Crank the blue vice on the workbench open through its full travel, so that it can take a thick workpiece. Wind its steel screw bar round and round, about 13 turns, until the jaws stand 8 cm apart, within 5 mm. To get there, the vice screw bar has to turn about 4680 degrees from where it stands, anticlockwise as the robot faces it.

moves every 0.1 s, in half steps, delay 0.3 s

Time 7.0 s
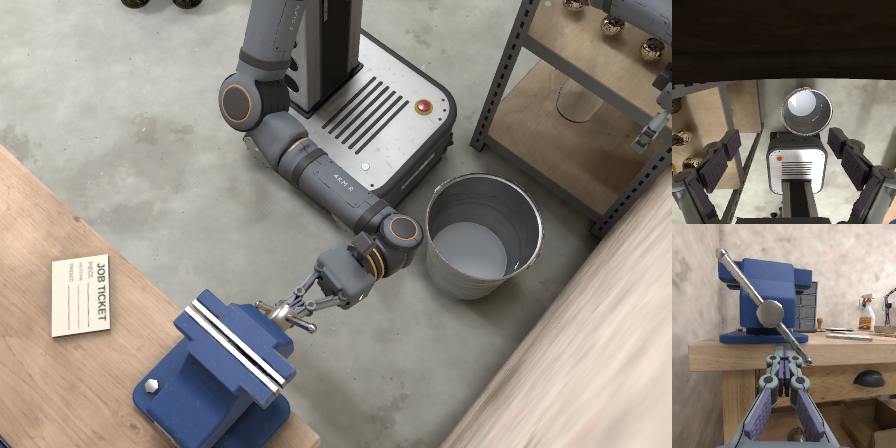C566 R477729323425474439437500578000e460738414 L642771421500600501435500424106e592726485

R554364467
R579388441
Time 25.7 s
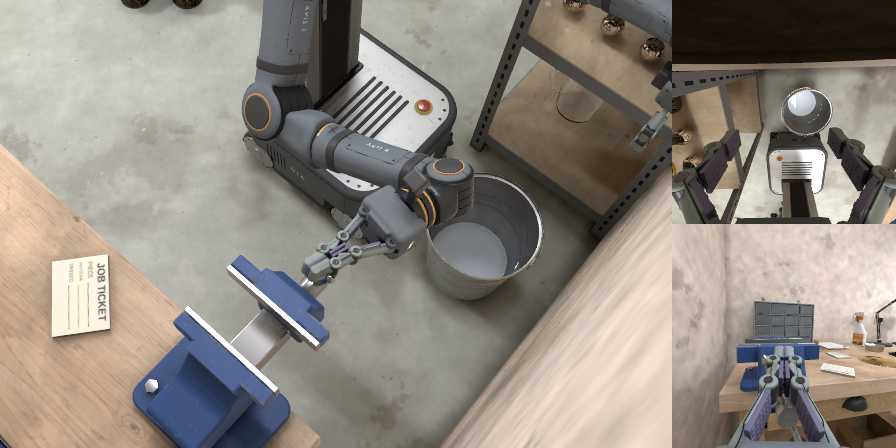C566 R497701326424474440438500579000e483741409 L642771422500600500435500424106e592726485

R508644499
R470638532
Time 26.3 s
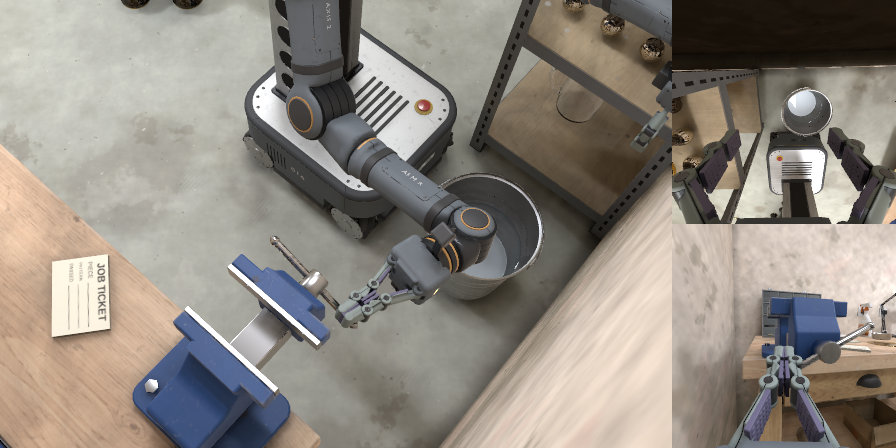C566 R504725320425473440438500578000e491747416 L643771422500600500435500424106e592726485

R405424587
R432384568
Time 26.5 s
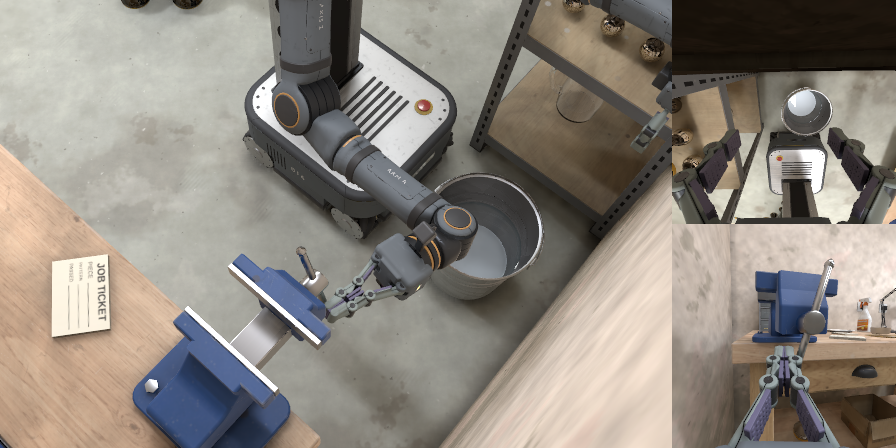C566 R498732326425473439437500578000e480749420 L643772421500600501435500424106e592726485

R474360536
R510354503
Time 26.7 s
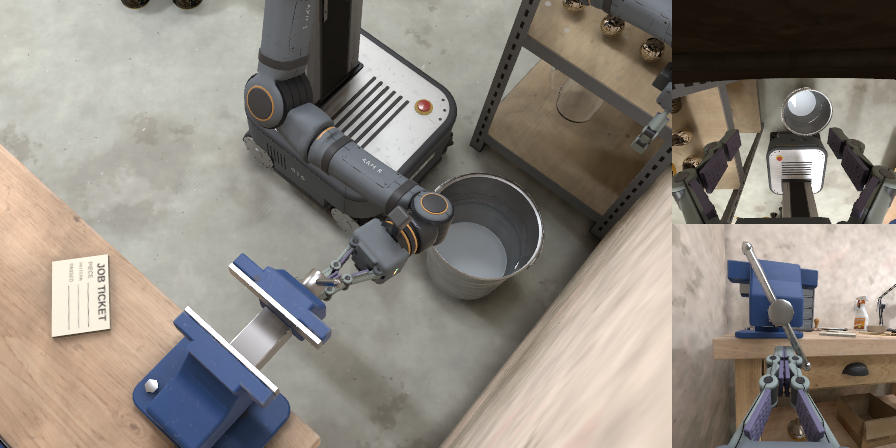C566 R489731333425474439437500578000e466746421 L643772421500600501435500424106e592726485

R549366471
R577388444
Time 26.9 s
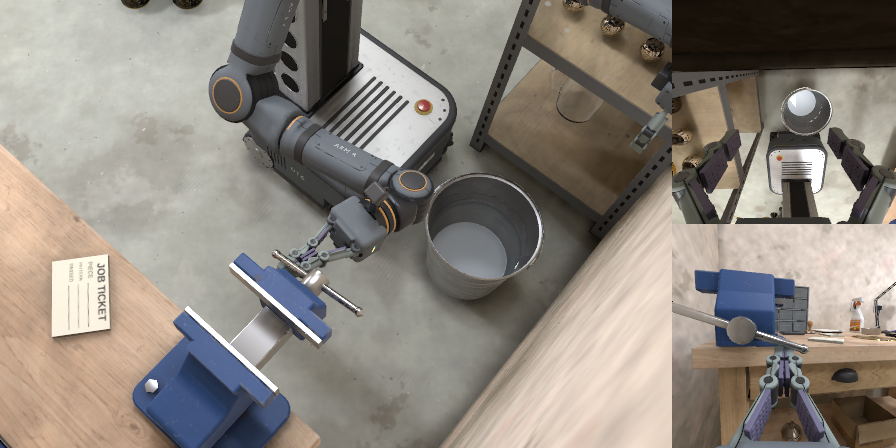C566 R484722338425474439437500578000e457738416 L642771421500600501434500424106e592726485

R596434424
R608482411
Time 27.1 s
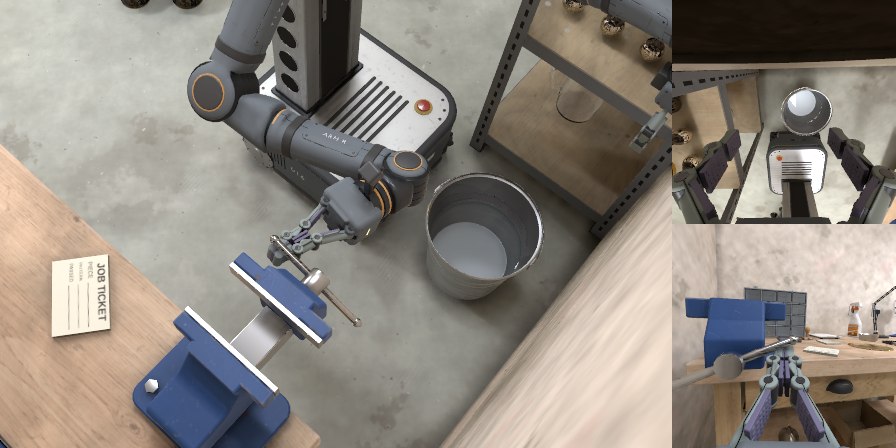C566 R485712338425475439437499578000e459735412 L642771421500600501435500424106e592726485

R607536412
R593582425
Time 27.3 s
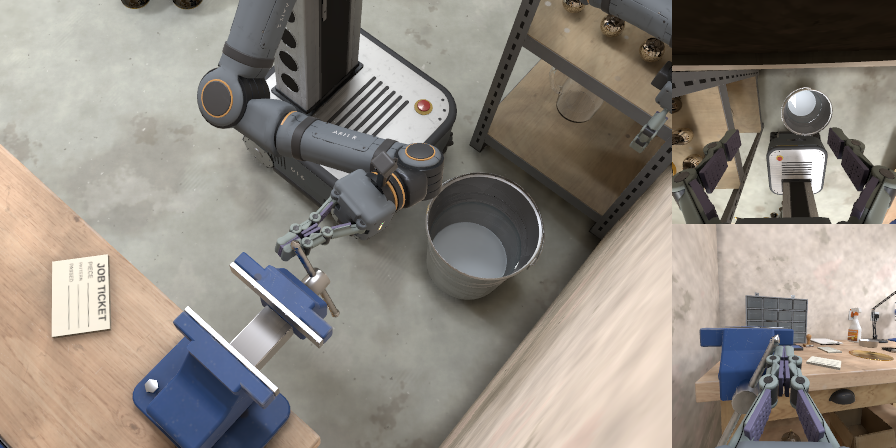C566 R490704334424475440438500579000e471740410 L642771422500600500435500424106e592726485

R564620452
R531640482
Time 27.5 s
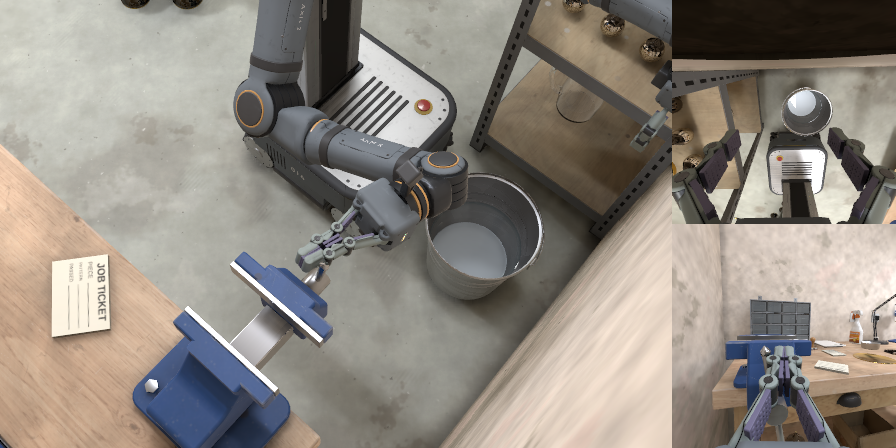C566 R498702327423474441439501579000e485742410 L642771422500600500435500424106e592726485

R487640518
R451628548
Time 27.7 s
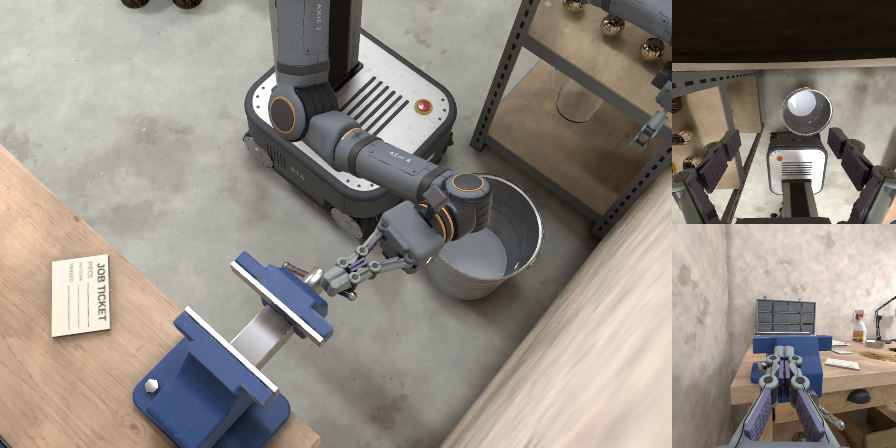C566 R505708321423474441439501579000e494743411 L642771422500600500435500424106e592725485

R418600574
R395558592
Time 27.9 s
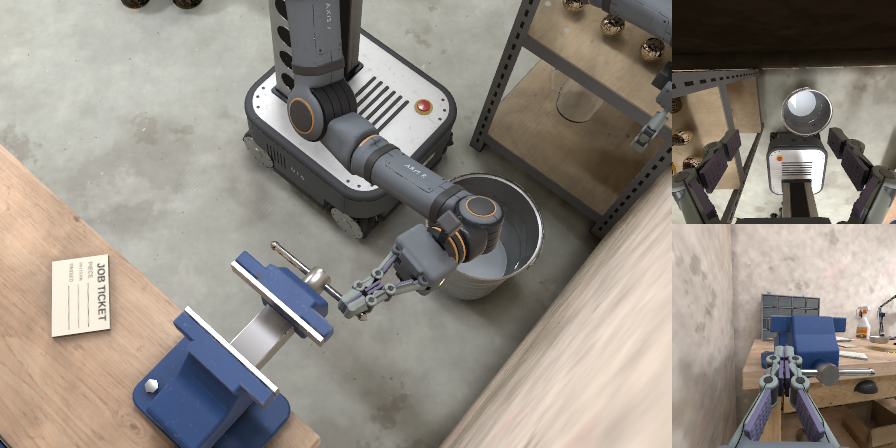C566 R507718320424473441438501579000e495745413 L642771421500600500435500424106e592725485

R387500598
R391450596
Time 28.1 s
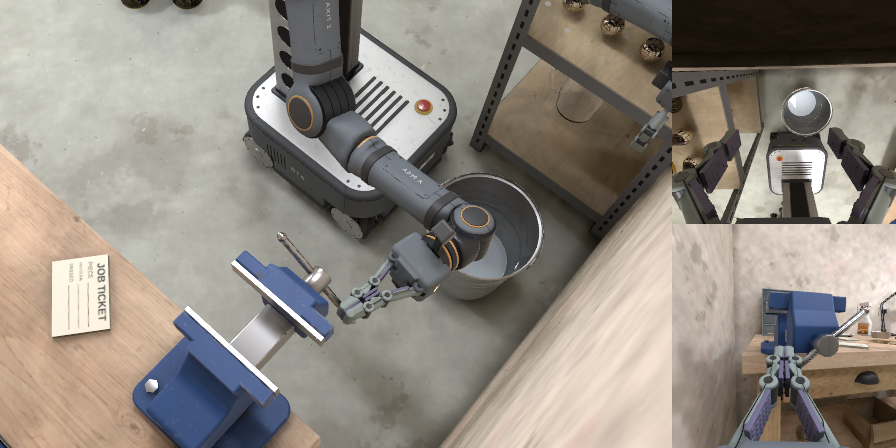C566 R504728323425473440438500578000e489748417 L643771422500600500435500424106e592726485

R415404580
R449370556 L498496506
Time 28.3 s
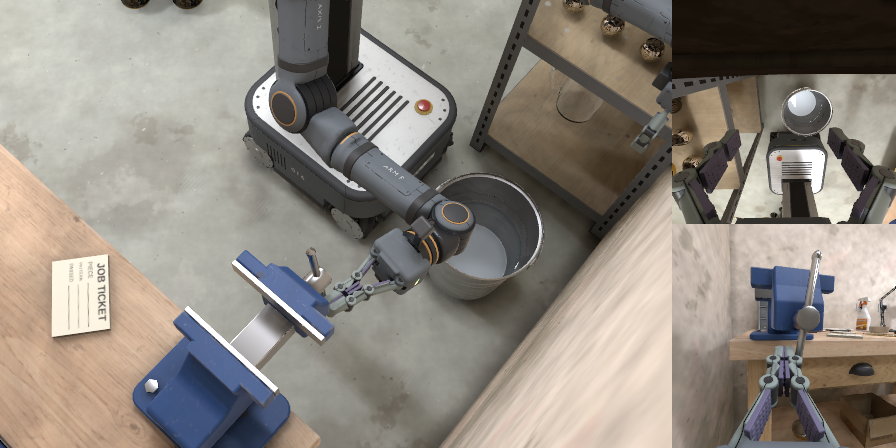C566 R497732329425474439437500578000e478749421 L643772421500600501435500424106e592726485

R492356522 L500498506
R528356489
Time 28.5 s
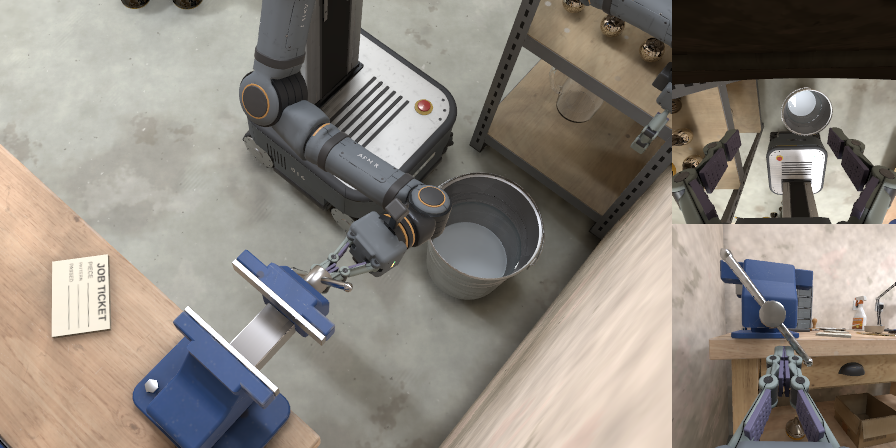C566 R489729335425474439437500578000e465745421 L642771421500600501435500424106e592726485

R560374457
R586406434
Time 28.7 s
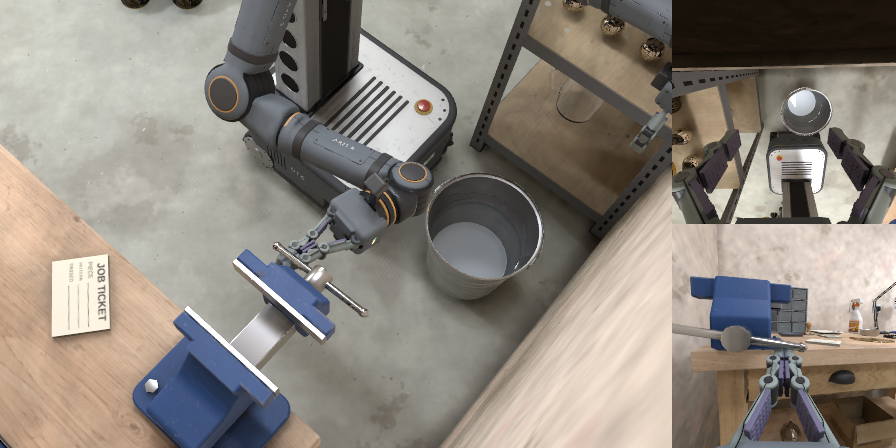C566 R485720339425475439437499577000e458738416 L642771421500600501434500424106e592726485

R603460417
R609508409
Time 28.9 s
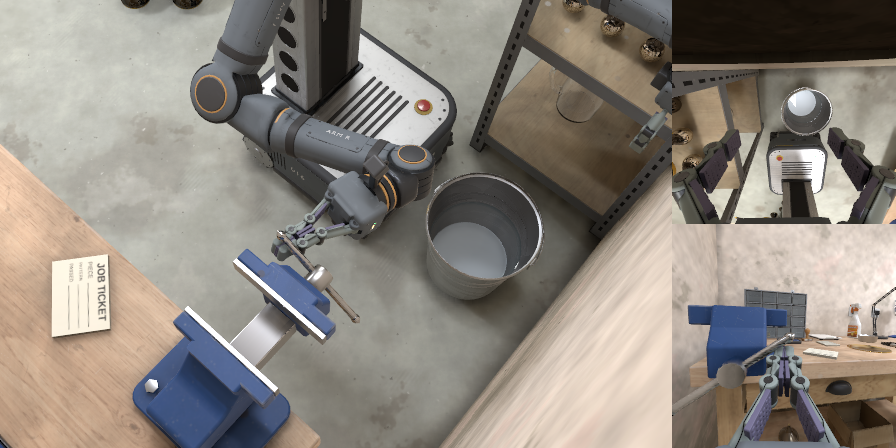C566 R487710338425475439437500578000e462737412 L642771421500600501435500424106e592726485

R601560418
R583600434
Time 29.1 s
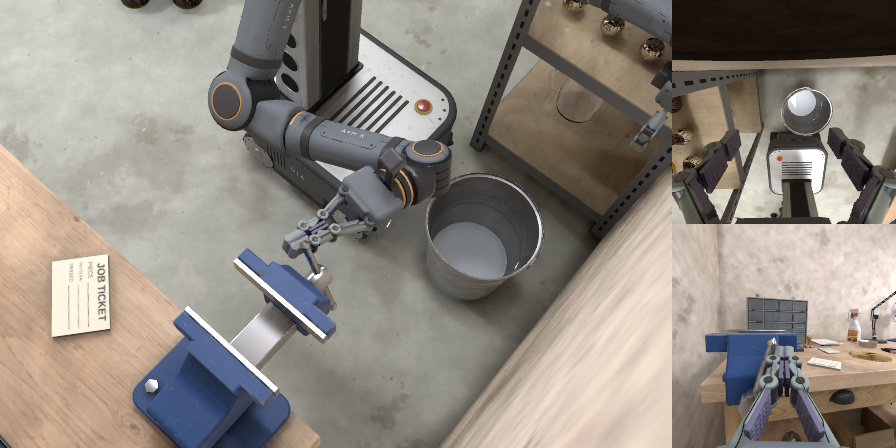C566 R493703333424475441438501579000e475741411 L642771422500600500435500424106e592726485

R547632467
R511644499 L499498502
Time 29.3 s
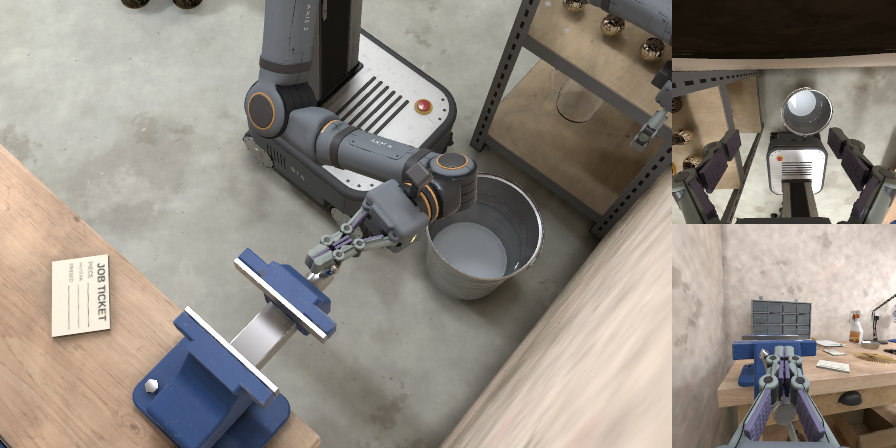C566 R500703327423474441439501579000e489743411 L642771422500600500435500424106e592726485

R469636534
R435620560
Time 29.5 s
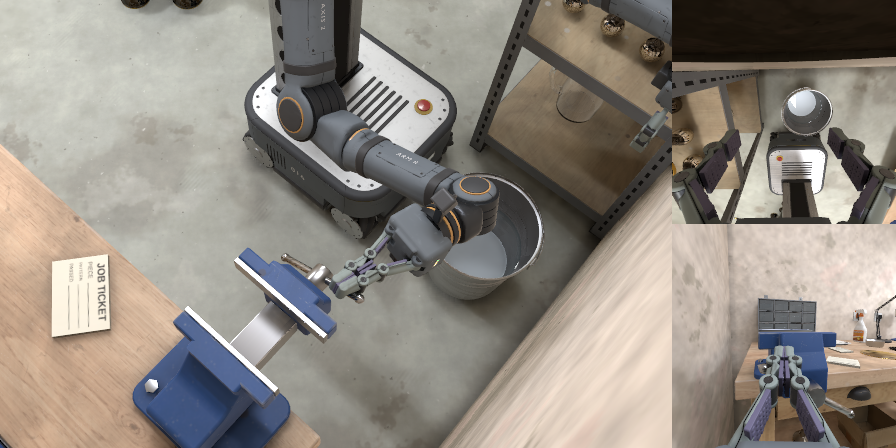C566 R507710321423474441439501579000e496744412 L642771422500600500435500424106e592726485

R406580583
R388532597
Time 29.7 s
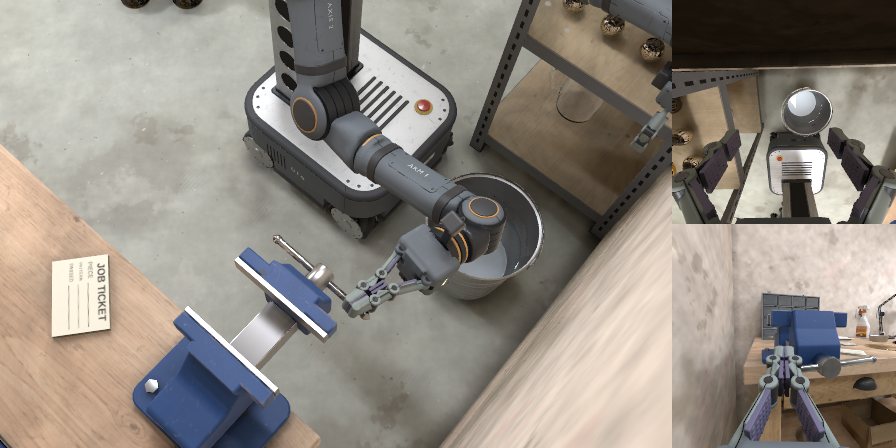C566 R508720321424473441438501579000e495746415 L642771422500600500435500424106e592726485

R389474599
R398428592
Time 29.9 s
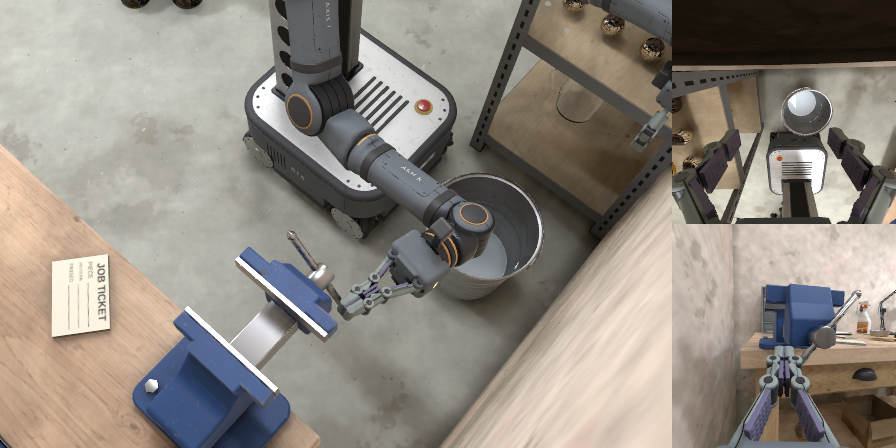C566 R504729325425473440437500578000e488749419 L643772422500600500435500424106e592726485

R430386569
R466360542 L500496506
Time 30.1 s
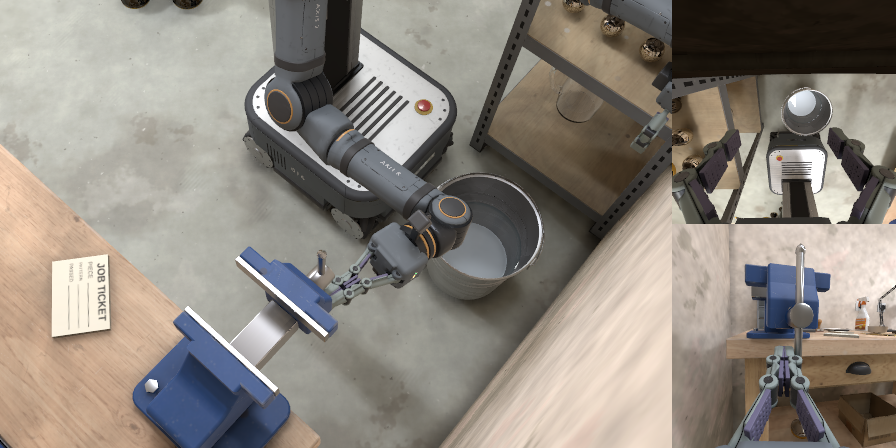C566 R497732331425474439437500578000e476749422 L643772421500600501435500424106e592726485

R510356503
R545362472 L503500503
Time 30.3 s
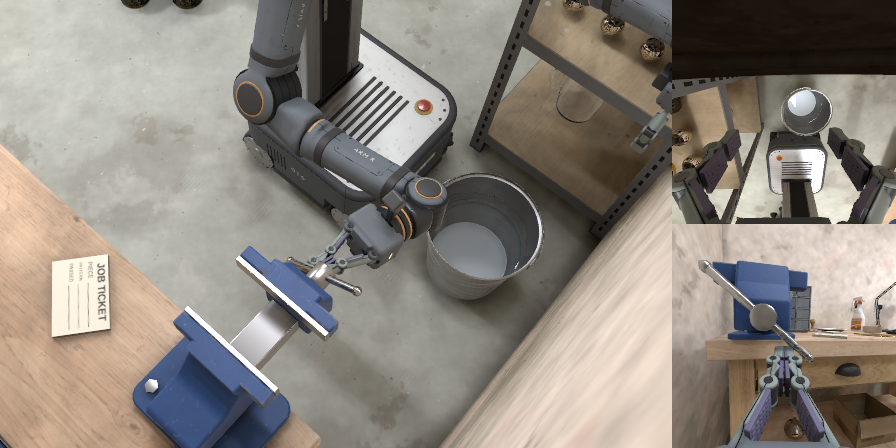C566 R488727338425474439437500578000e463744421 L642771421500600501435500424106e592726485

R574390445 L502498504
R595428426
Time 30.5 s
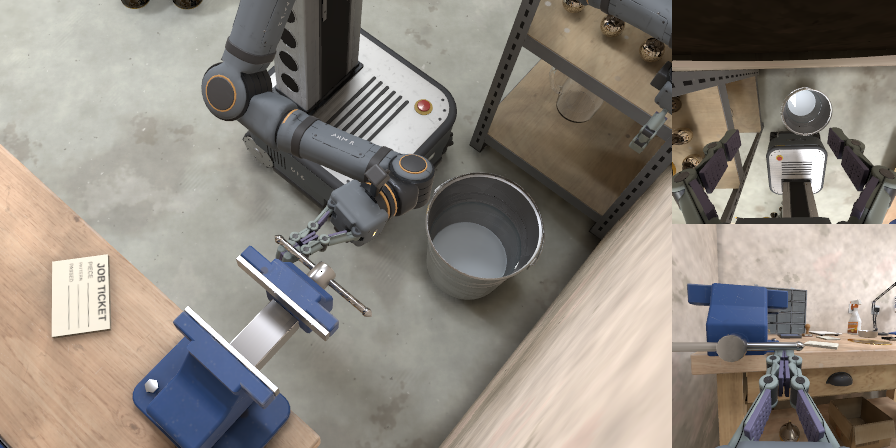C566 R485718341425475439437499578000e459739416 L642771421500600501434500424106e592726485

R600476420
R595508423
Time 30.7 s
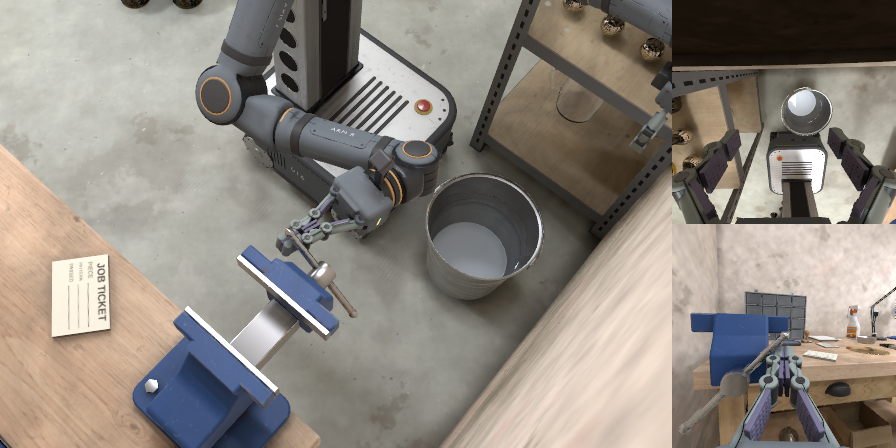C566 R489707338424475440438500578000e466739412 L642771421500600501435500424106e592726485

R576530442
R555538457
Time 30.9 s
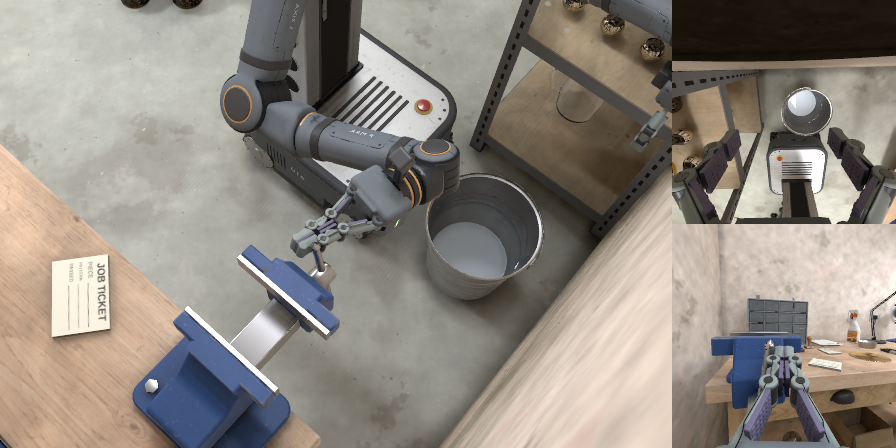C566 R495702333424474441439501579000e480743411 L642771422500600500435500424106e592726485

R534530476
hold
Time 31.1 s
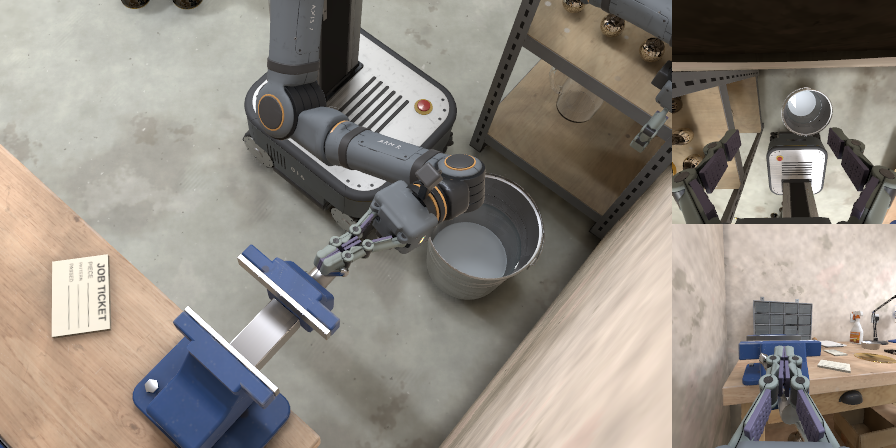C566 R503703327423474441439501579000e490744411 L642771422500600500435500424106e592726485

hold
hold
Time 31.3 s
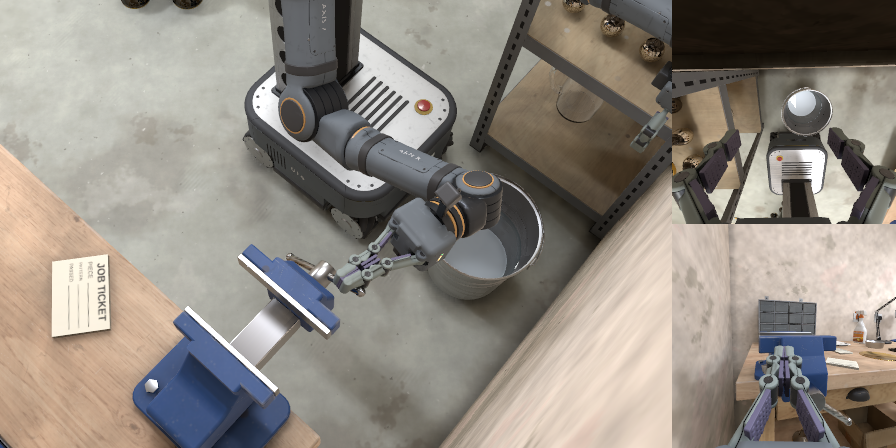C566 R507706323424474441439500579000e494744411 L642771421500600500435500424106e592726485

hold
hold
